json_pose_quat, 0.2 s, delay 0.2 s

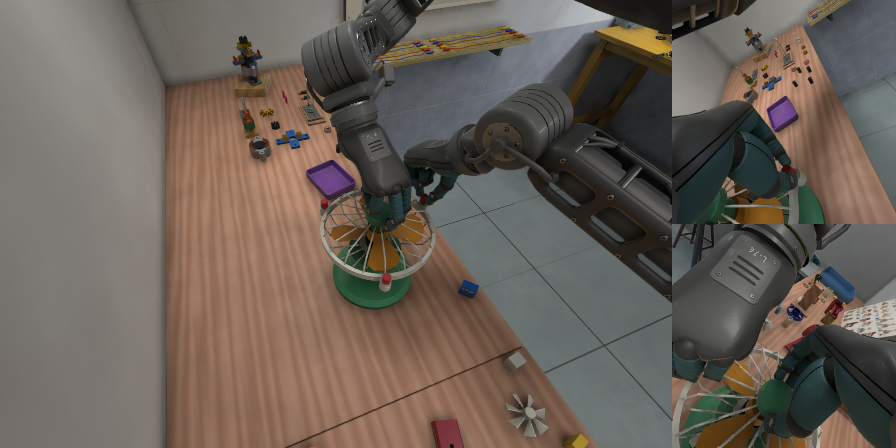R 393 7 198, 0 1 -100, -17 99 1, 38, tips 15 15 124, 24 68 126, 6 68 125, -10 43 56. L 291 -21 174, 0 -1 -100, -25 97 0, 2, tips 15 -35 124, 16 -58 126, 7 -45 63, -10 -43 56. Base. Camera 568 296 560, -21 -61 -76, -94 34 -1
{"right": {"position": [0.393, 0.007, 0.198], "rotation": [0.002, 0.084, -0.996, -0.007], "gripper": 0.038, "thumb": [0.015, 0.015, 0.124], "index": [0.024, 0.068, 0.126], "middle": [0.006, 0.068, 0.125], "ring": [-0.010, 0.043, 0.056]}, "left": {"position": [0.291, -0.021, 0.174], "rotation": [0.002, 0.124, -0.992, 0.003], "gripper": 0.002, "thumb": [0.015, -0.035, 0.124], "index": [0.016, -0.058, 0.126], "middle": [0.007, -0.045, 0.063], "ring": [-0.010, -0.043, 0.056]}, "base": [0.000, 0.000, 0.000]}

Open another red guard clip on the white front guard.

{"right": {"position": [0.391, 0.004, 0.186], "rotation": [0.003, 0.083, -0.997, 0.003], "gripper": 0.023, "thumb": [0.017, 0.042, 0.119], "index": [0.022, 0.053, 0.122], "middle": [0.005, 0.056, 0.121], "ring": [-0.010, 0.042, 0.056]}, "left": {"position": [0.290, -0.021, 0.170], "rotation": [-0.002, 0.124, -0.992, 0.002], "gripper": 0.000, "thumb": [0.016, -0.040, 0.123], "index": [0.017, -0.054, 0.124], "middle": [0.007, -0.044, 0.065], "ring": [-0.010, -0.042, 0.058]}}
